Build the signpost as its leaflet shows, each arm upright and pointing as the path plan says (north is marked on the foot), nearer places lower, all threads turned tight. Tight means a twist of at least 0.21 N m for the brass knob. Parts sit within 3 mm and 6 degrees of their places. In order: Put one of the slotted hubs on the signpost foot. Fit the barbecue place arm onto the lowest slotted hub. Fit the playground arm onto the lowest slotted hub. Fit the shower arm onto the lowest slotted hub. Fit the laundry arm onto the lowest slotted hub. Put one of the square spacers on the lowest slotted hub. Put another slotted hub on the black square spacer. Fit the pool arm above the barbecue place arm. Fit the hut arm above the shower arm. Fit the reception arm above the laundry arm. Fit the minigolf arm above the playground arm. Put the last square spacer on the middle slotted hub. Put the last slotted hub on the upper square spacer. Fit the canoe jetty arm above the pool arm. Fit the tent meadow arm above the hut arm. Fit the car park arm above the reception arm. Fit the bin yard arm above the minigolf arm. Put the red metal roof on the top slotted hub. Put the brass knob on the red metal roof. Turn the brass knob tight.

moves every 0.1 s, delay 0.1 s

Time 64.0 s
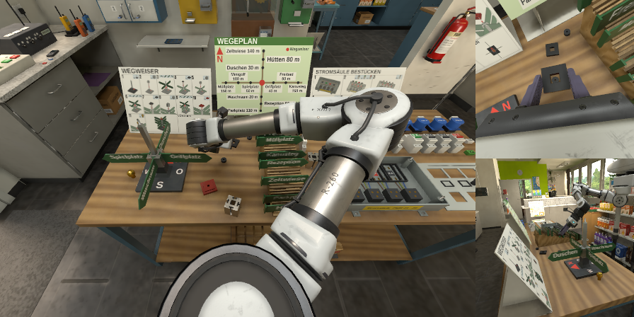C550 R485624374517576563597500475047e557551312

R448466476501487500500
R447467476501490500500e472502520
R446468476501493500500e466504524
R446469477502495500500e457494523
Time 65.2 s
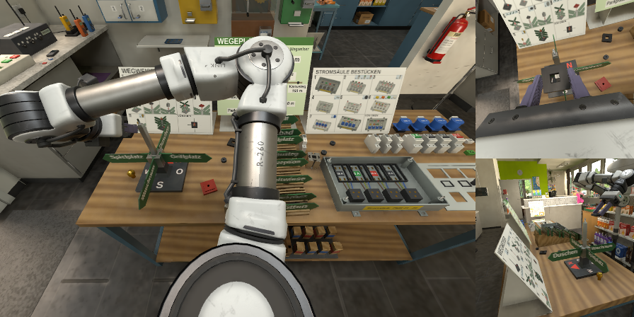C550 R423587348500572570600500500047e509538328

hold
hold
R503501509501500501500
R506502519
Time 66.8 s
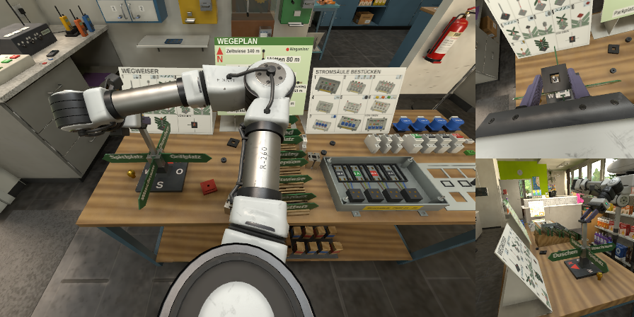C550 R425595365499569573600500501047e515548332

R500535502
R501534502
R501534502
R500534502e496509503
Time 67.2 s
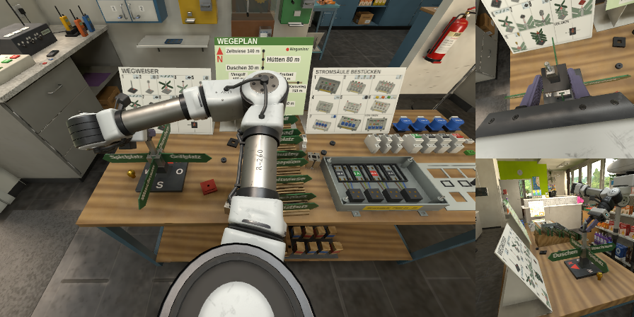C550 R424608365499569573600500501047e514554334

R500534502e496508503
R501532502e496511503
R501528502
R500521503
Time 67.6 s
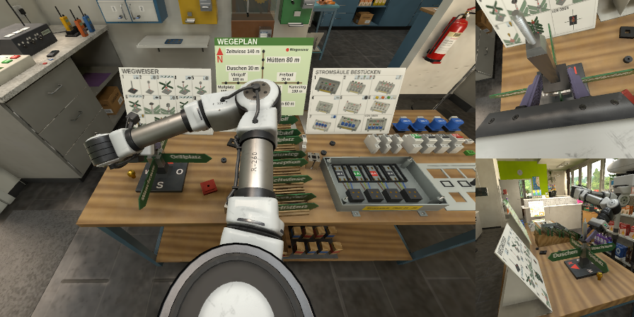C550 R425620365499569572600500501047e512559335

R500514503
R501510503
hold
hold
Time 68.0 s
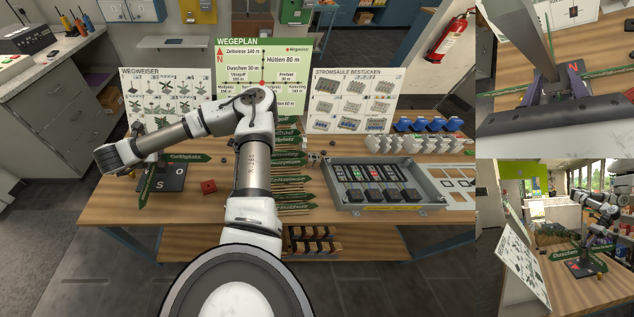C550 R424628365499569572600500502047e511563336

R500501501500500500500
hold
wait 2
R500500500
hold
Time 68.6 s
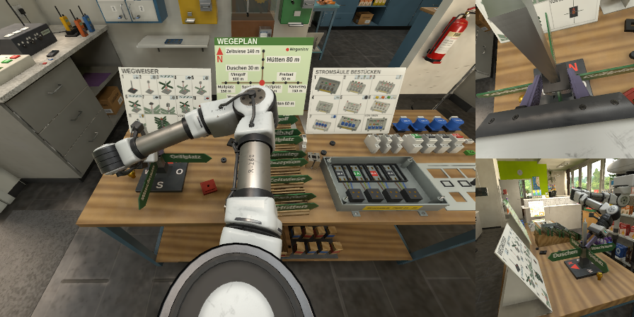C550 R424628365499569572600500502047e511563336

hold
hold
R500500500500500500514
hold
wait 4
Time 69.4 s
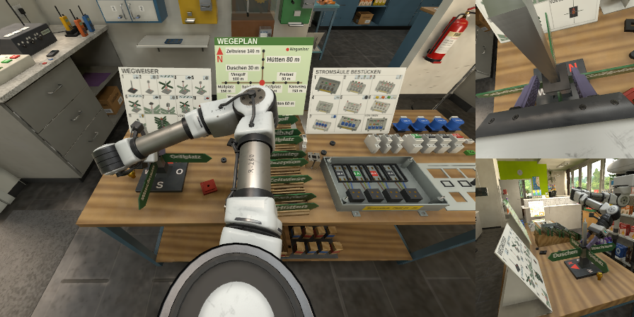C550 R425628365499569572600500502061e511563336

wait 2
R500497496
R501494491500499500500
R504490485499494500500
R509489482498487499503
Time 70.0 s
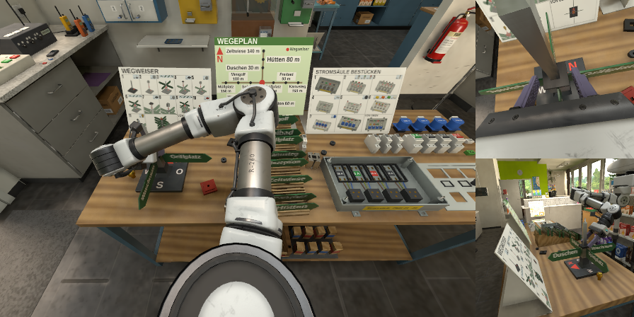C550 R425627363498569572600500502061e511562336

R514491480496478498500
R518495480494471498500
R522498481493467497500
R524500482494466496500
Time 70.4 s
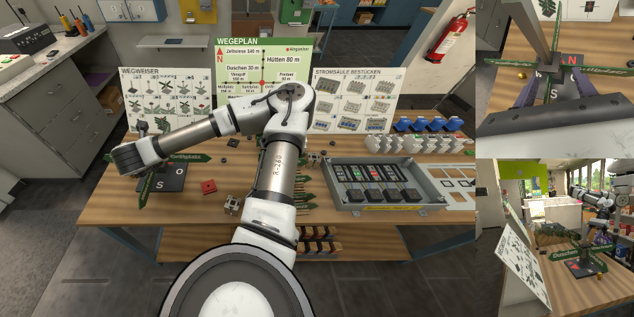C550 R431623354476574563593500536064e528557331

R526502483495466496500e560485463
R527503484495466496500
R528504486496466496500
R528505487496467497500
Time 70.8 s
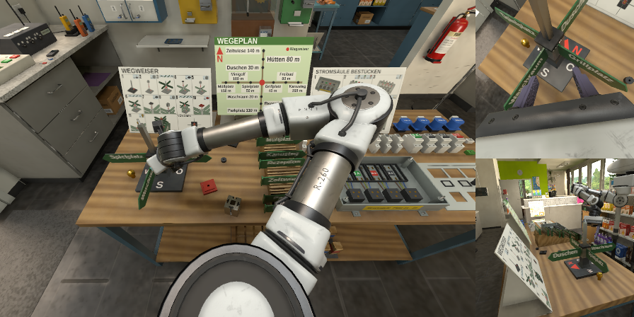C550 R441623346454579541566499575064e552551316

R528505488497470497500e530491469
R528505490498471497500e529512476
R529506489499470497500e528530481
R532507488499468497500e527541483
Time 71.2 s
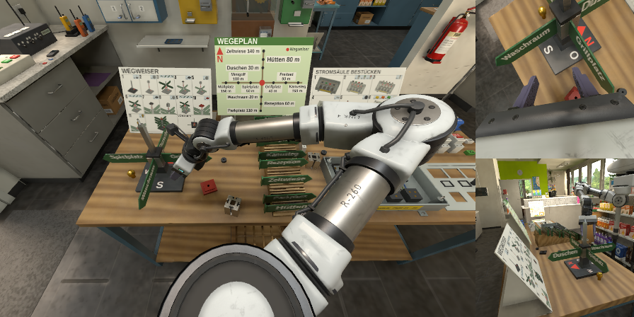C550 R452625342446582519533499594064e565549304

R533508487499466497500
R534509487499465497500
R534510487499465497500
R535510488500465498500
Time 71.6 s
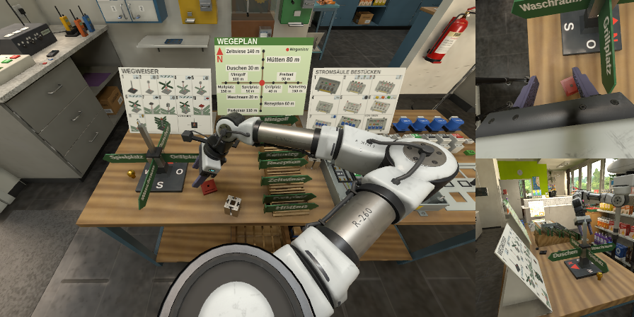C550 R465628337445584493486499599064e574565297

R535511488500465498500
R535512489500466497500
R535514489500466497500
R536515490500465498500
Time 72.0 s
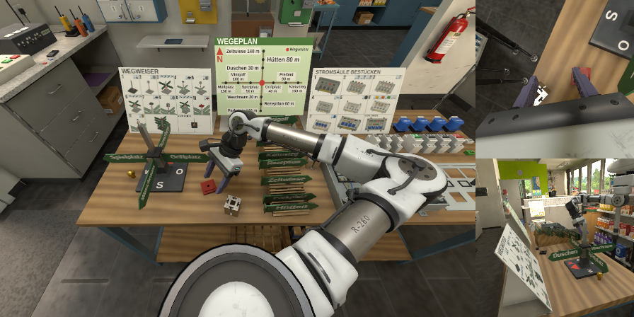C550 R481632331459585467436499577064e576573296

R535516490500466498500
R532517491501469498500
R526517493501475498500
R517515495500484498500
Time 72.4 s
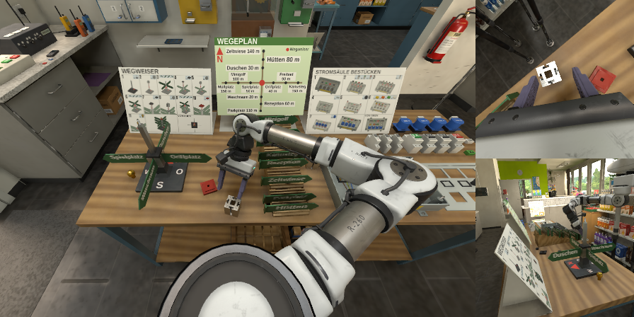C550 R494639327478586453409499541064e576576297

R508512497500491499500
R503506500
hold
hold
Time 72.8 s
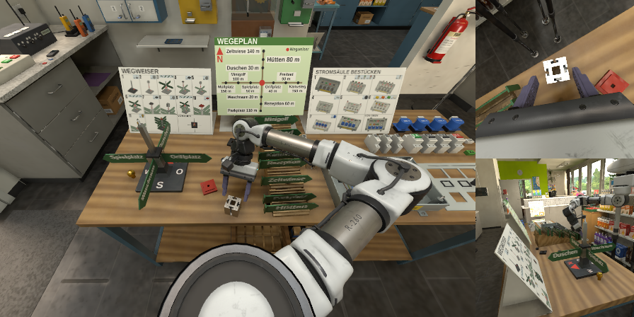C550 R497643326484586451405499530064e575578297

hold
R498505498
R496511496
R496519495500501500500
R497524495
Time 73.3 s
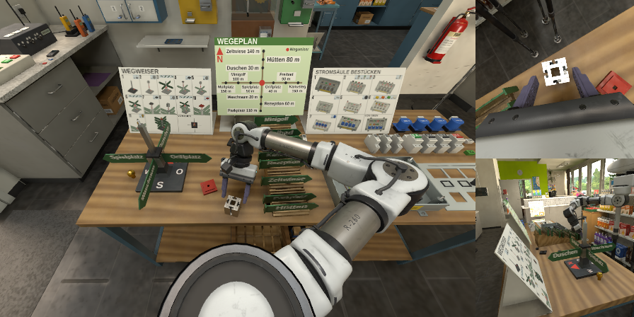C550 R496646325484586451405500530064e575579298

R499526496
R499523497500500500460
R500515498500500499460
R500506499500500499460
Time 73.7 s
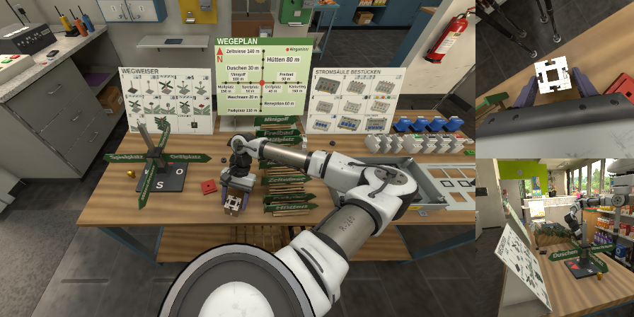C550 R496656323484586451405500531064e574584298

hold
hold
R500500500500500501460
R500500500500500500490
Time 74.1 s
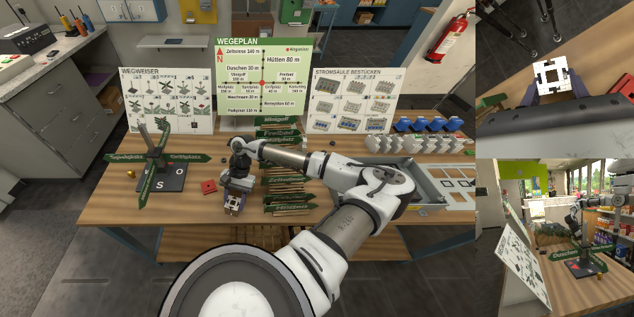C550 R496656323484586451405500531047e574585298

R500500500500500500490
R500500500500500500490
hold
hold
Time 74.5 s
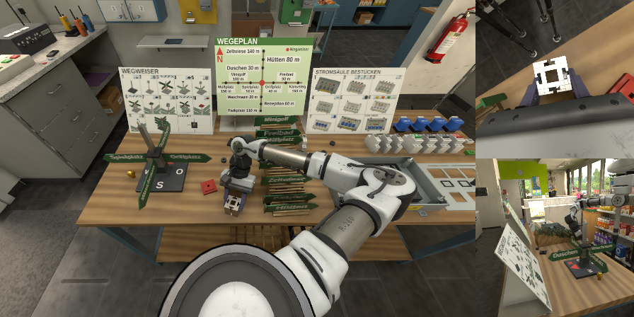C550 R496657323484586451405500531048e574585298

R500493501
R499485502
R493473506500505500500
R485463511500511500500
R475458517500517500500
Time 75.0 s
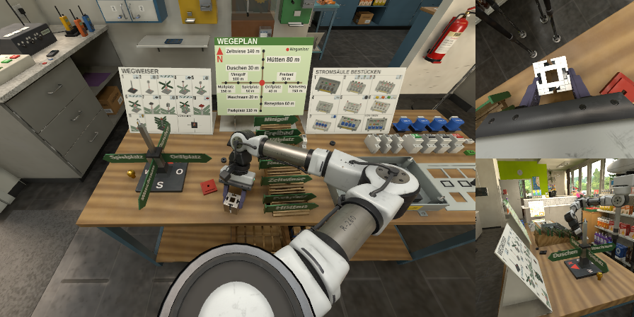C550 R495653324484586452405500532048e574582298

R468458520500521500500
R465459522500524501500
R465459524500524501500e492478510
R465458525500524501500
